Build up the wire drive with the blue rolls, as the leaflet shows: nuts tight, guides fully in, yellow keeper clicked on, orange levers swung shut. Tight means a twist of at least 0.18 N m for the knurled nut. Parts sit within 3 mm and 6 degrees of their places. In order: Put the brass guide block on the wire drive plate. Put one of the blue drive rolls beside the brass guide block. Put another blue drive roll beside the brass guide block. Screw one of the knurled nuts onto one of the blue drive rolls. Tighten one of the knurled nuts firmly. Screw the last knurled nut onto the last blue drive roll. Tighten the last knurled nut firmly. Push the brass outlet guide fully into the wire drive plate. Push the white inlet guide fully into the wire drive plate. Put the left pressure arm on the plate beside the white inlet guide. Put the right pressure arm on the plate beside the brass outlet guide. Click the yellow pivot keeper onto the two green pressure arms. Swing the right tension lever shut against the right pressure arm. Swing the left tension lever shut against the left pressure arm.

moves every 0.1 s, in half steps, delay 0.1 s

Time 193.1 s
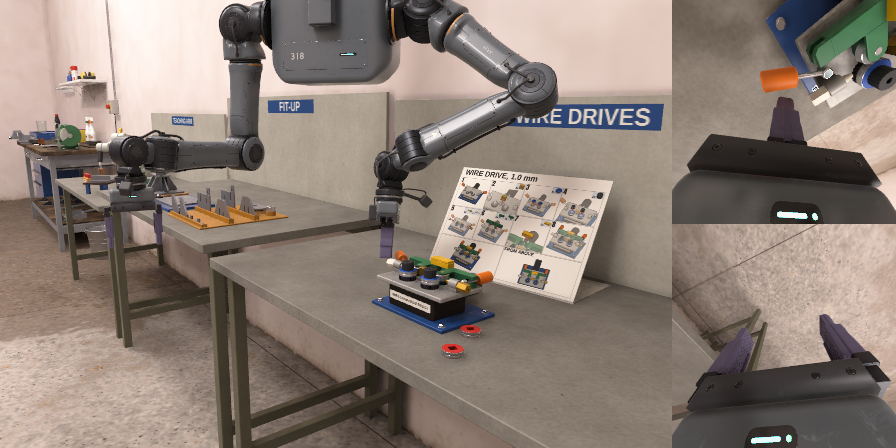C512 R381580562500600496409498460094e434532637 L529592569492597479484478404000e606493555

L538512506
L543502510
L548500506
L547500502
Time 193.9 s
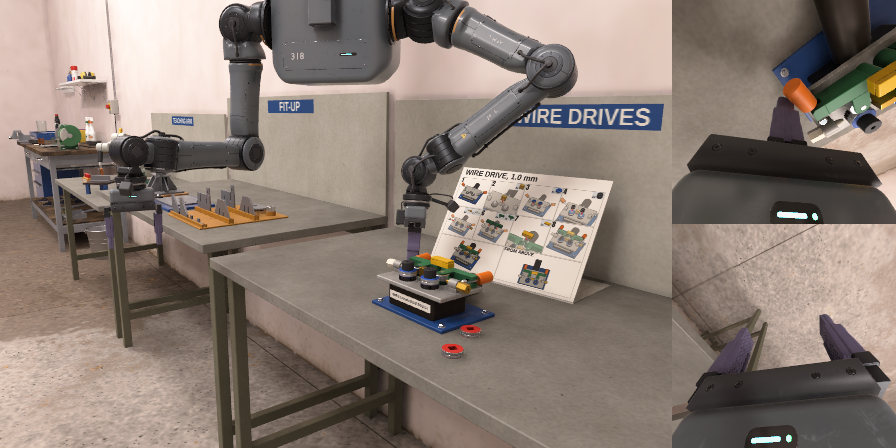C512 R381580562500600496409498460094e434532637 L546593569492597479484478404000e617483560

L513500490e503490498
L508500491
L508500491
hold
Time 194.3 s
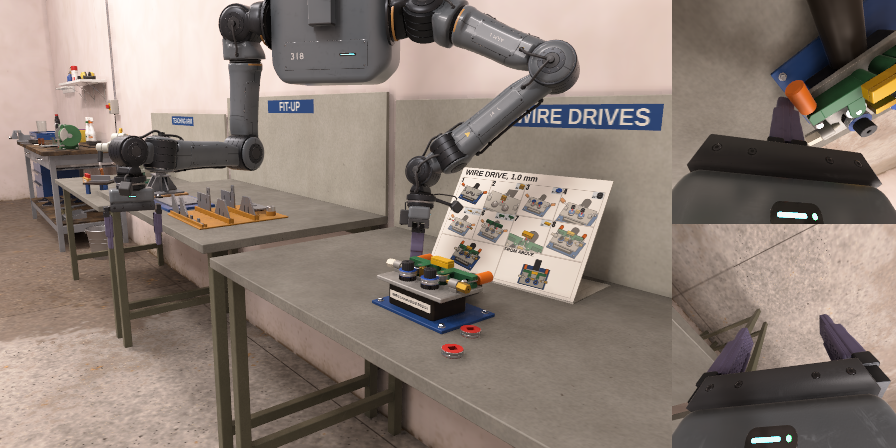C512 R381580562500600496409498460094e434532637 L546593568491597479484478404000e618481559

hold
L505500496
L501496502
L496480508
L494458512
L493430511
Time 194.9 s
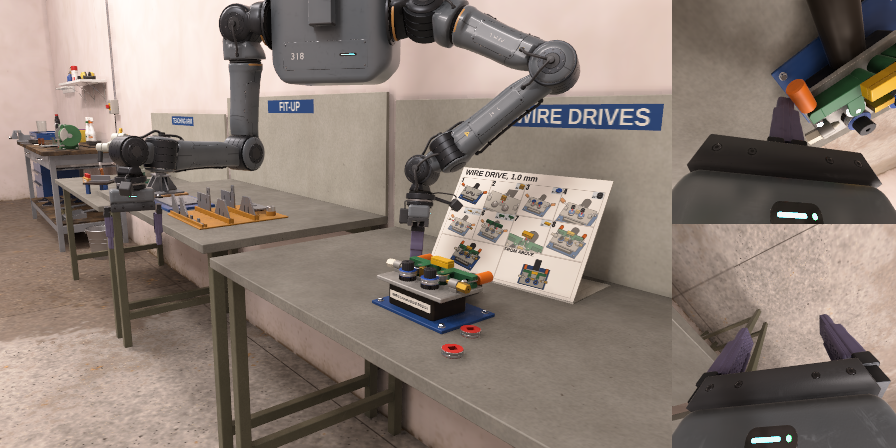C512 R382580562500600496409498460094e434532637 L546590570492597479484478404000e619480560

L494412502500500500540
L491416495500500500540
L483428491500500500540e488482471
L473438485500500500540e455496436
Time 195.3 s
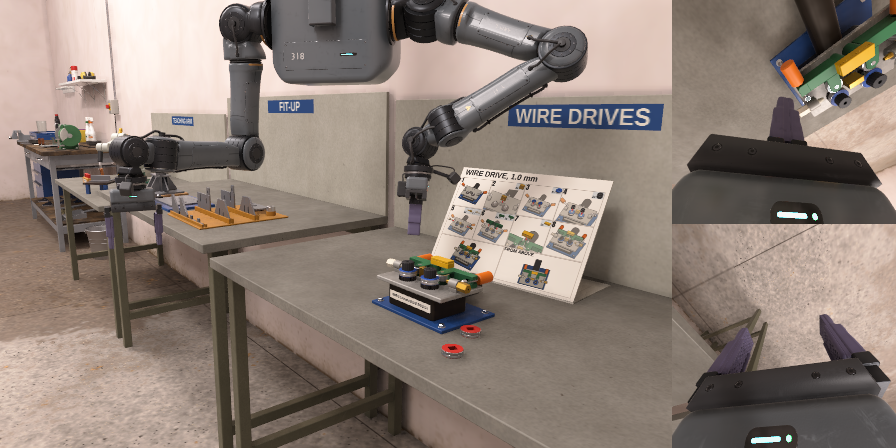C512 R382580562500600496409498460094e434532637 L544573570491597479484478404000e622473559

L465452474500500500540e424508412
L457466465499500498540
L452470461500500497540e393506408
L438468452500498497540e377478400
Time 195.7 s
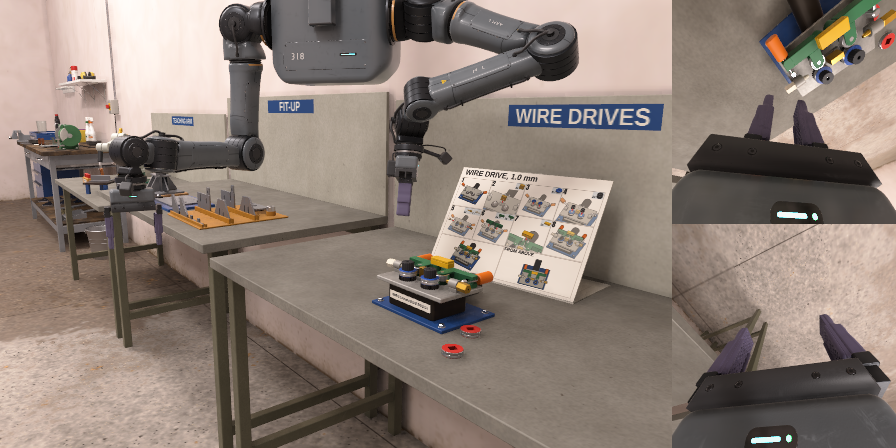C512 R381580562500600496409498460094e434532637 L535562564490597478483477404045e604475541

L429468444500498497540e372450407
L440476453500500497528e400442433
L461484469e437452461
L483492488e469476483
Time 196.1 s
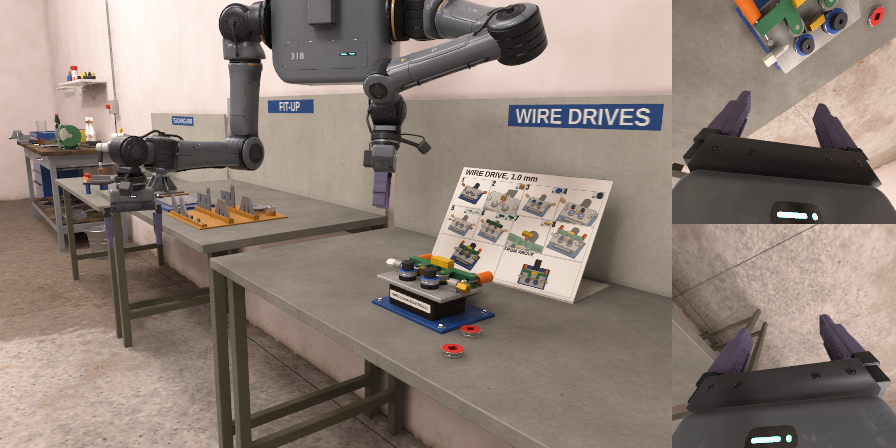C512 R381580562500600496409498460094e434532637 L522556554492597478484477404094e583464527

Le492494496
hold
hold
hold
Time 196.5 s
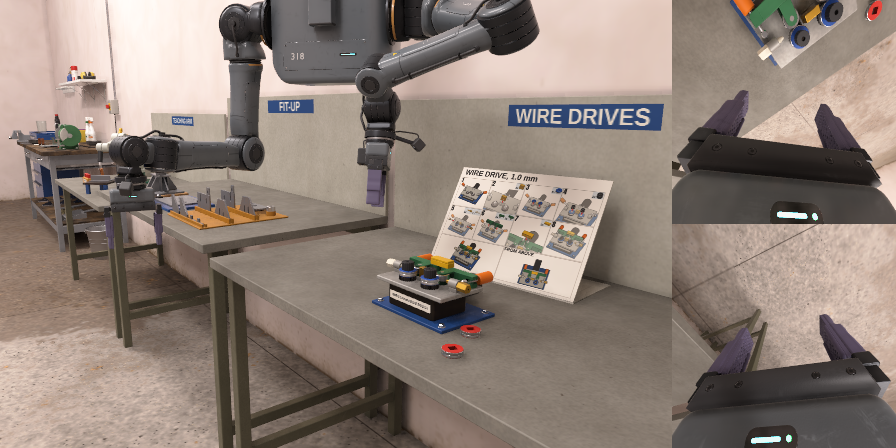C512 R381580562500600496409498460094e434532637 L521555553492597478484477404094e582463526

hold
hold
hold
hold
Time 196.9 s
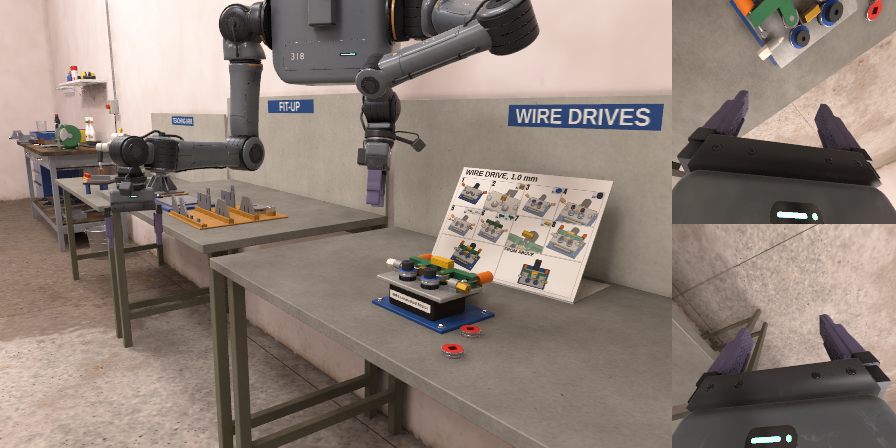C512 R381580562500600496409498460094e434532637 L521555553492597478484477404094e582463526

hold
hold
hold
hold
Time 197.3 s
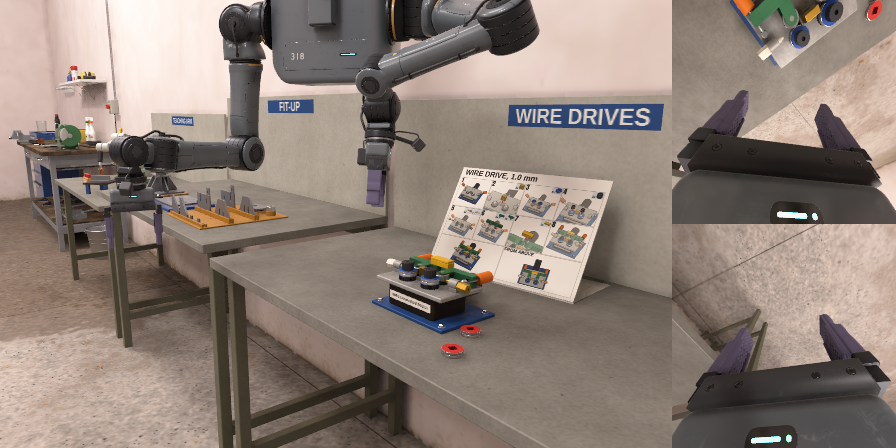C512 R381580562500600496409498460094e434532637 L521555553492597478484477404094e582463526

done
